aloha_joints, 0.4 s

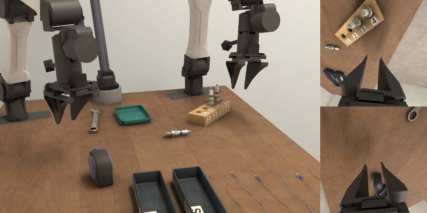R joints 17 23 81 72 91 -3, 397 -200 899, 7 0 -100, -35 94 -2, 38. L joints -3 5 102 63 81 -15, 359 299 906, 18 -15 -97, 23 97 -11, 34. Camera 1345 -323 1234, -88 34 -32, 37 93 -3
[-0.050, 0.095, 1.773, 1.096, 1.412, -0.257, 0.46, 0.303, 0.410, 1.406, 1.254, 1.588, -0.052, 0.51]

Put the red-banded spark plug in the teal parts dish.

[-0.145, -0.129, 2.016, 0.975, 1.236, -0.517, 0.46, 0.496, 0.462, 1.381, 1.172, 1.587, -0.136, 0.51]
